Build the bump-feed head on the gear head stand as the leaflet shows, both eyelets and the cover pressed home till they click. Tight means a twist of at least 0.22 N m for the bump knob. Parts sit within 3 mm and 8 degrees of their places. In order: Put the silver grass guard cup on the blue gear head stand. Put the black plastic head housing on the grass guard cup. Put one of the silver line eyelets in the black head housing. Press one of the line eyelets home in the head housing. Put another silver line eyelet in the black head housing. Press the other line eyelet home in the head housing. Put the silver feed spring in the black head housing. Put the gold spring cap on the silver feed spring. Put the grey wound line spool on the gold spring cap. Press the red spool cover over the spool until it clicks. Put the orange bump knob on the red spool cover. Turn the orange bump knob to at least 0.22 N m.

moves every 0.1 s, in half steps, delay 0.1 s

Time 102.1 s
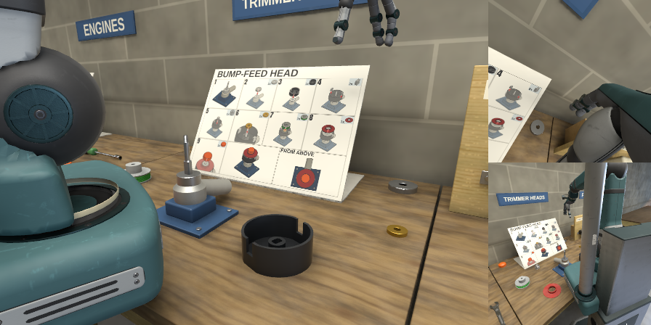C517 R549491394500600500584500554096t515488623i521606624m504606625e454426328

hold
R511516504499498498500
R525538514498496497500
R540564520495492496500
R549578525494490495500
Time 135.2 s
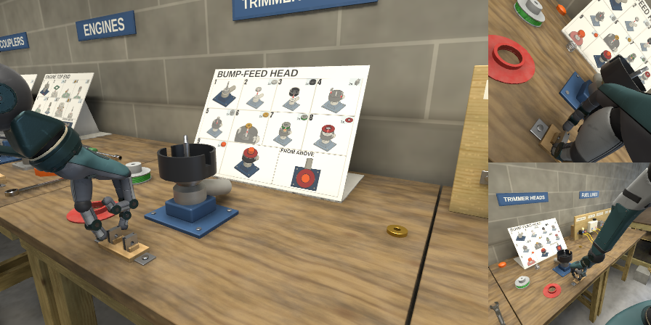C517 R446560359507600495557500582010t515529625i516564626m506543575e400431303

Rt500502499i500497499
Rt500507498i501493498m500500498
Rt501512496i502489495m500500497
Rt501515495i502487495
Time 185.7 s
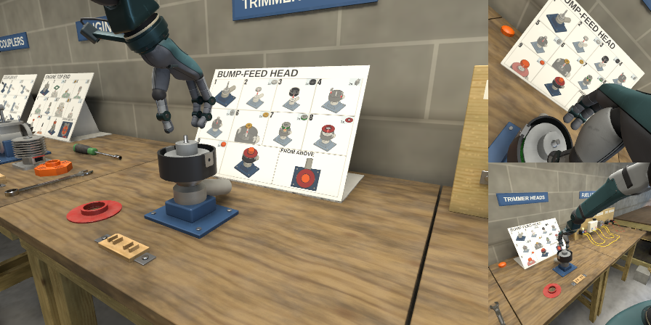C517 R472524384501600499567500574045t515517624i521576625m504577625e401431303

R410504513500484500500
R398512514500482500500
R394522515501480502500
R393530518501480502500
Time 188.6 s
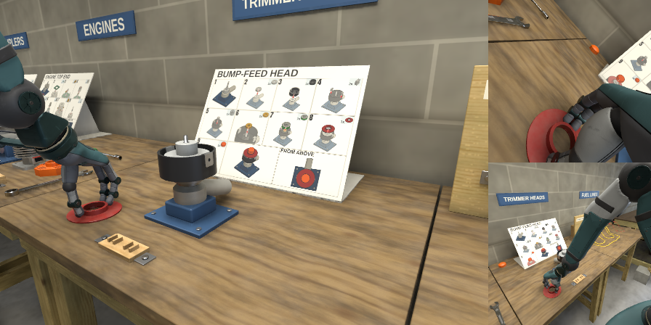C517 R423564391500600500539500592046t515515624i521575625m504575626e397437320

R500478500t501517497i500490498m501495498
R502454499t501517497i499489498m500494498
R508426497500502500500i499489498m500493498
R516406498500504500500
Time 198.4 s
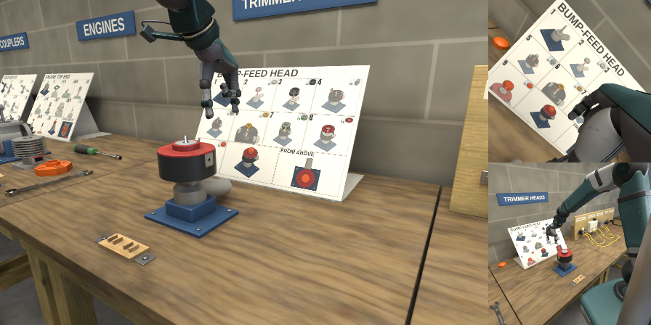C517 R487522408504600499556498583046t515505624i515588626m506544574e425430320

R429524586497466490500
R433526588498466491500
R436528591500468490500
R437528593500468490500
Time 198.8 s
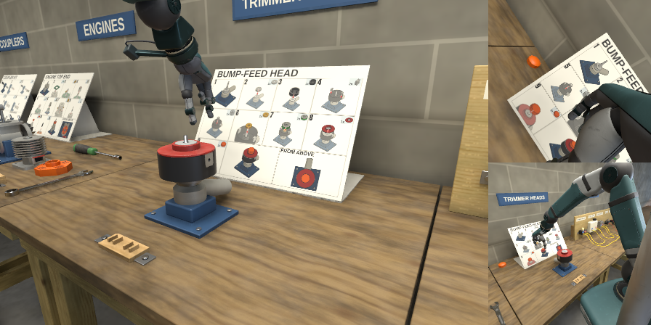C517 R472528427513599498531498595046t515505624i515588626m506544574e425433329

R440530593500470490500
R443530593500472490500
R447532595500472490500
R451532597500474490500
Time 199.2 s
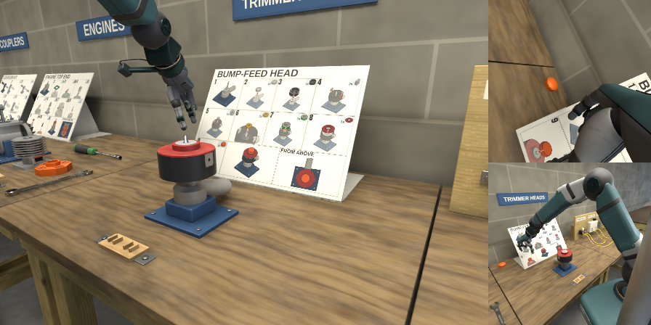C517 R461534446520598501510497599046t515505624i515588626m506544574e425440342

R456534598500474490500
R461536597502476489500
R466538598502478489500
R472540599502480489500
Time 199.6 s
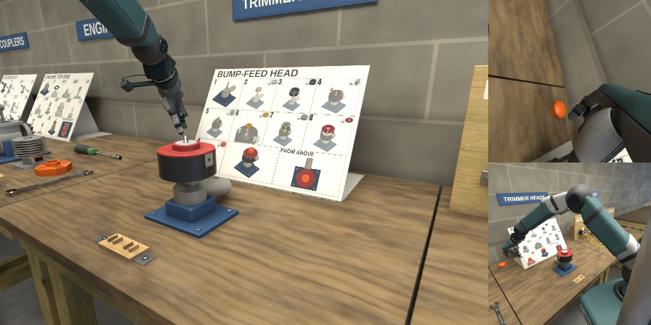C517 R453541466527596504492498600046t515505624i515588626m506544574e424451357

R482544599502480489500
R495546596502482489500
R512548589502486489500
R526548578503490490500
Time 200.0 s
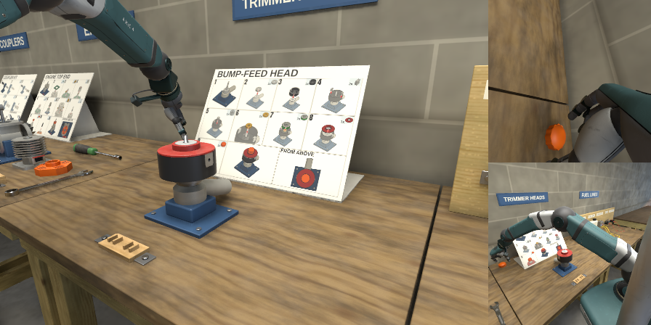C517 R450550486534594508478500598046t515505624i515588626m506544574e425469371

R536540558504494492500
R536528535502498493500
R525514516
hold
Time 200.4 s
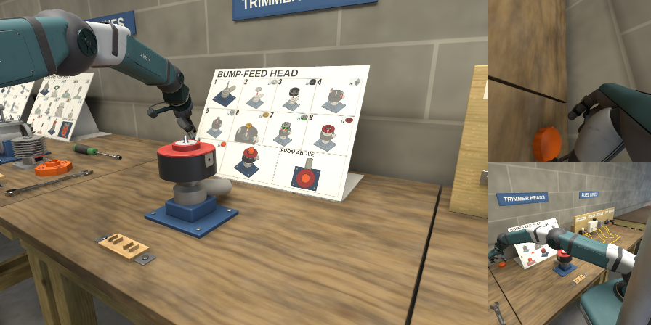C517 R457557497538592509475501597046t515505624i515588626m506544574e427492380

R503500500502500499500
hold
hold
hold
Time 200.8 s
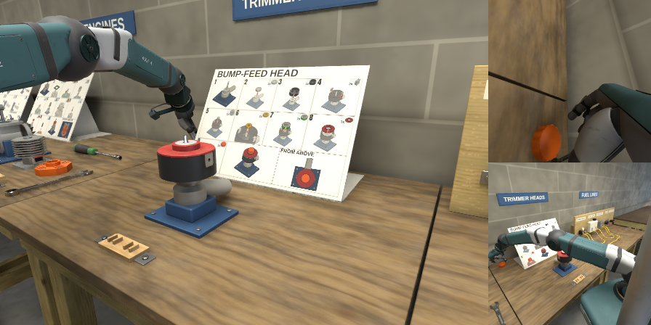C517 R457558497539592510475500597046t515505624i515588626m506544574e428494380

hold
hold
R503498500
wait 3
R500510497t500506500i500497499
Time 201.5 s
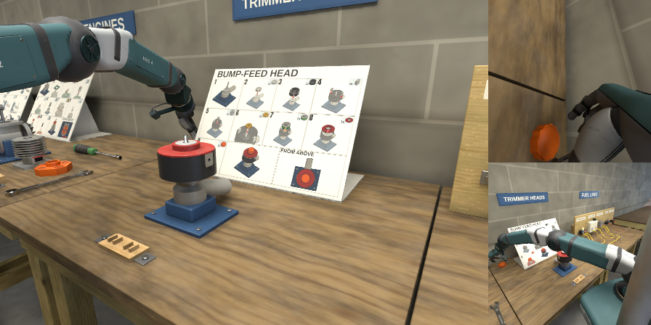C517 R458557497539592510475500597046t515505624i515588626m506544574e428494380

R502520496
R503526498t500506500i500496500
R502528499t500505500i500494500
R502524499t500504500
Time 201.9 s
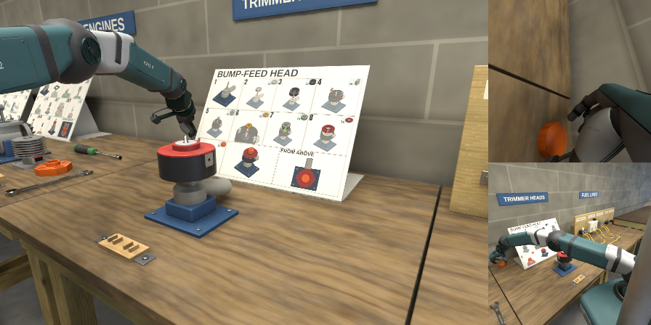C517 R458562497539592510475500597038t515511624i516584625m506544574e428495380

R500516500i500495500
R500506500t500503500i500495500
Rt500503500i500495500
Rt500504500i500495500
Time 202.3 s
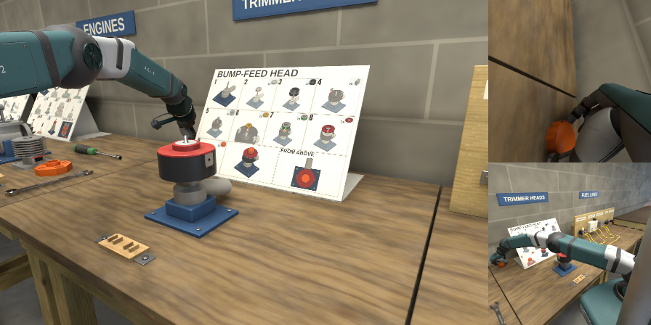C517 R458564497539592510475500597031t515515624i516578625m506544574e428497380

Rt500504500i500495500
Rt500506499i500494499m500500499
Rt501513498i501487498m500500497
Rt502520497i502481496
Rt501519497m500500497
Rt501521496i502480495m500500497
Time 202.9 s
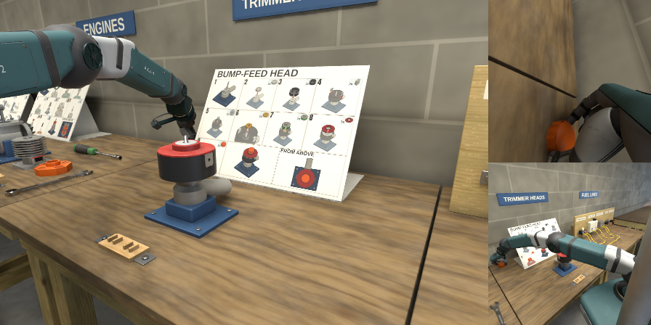C517 R458564497539592510475500597027t515517624i516574625m506544572e428497380

Rm500500497
Rm500500497
Rm500500497
hold
Rm501500497
hold
R502496499m500500497
R500480500
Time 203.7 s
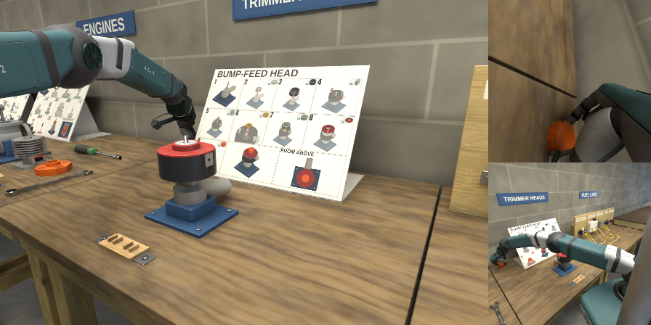C517 R458564497539592510475500597027t515517624i515574625m507544565e428497380

R500466500
R499470498m500501499
hold
hold
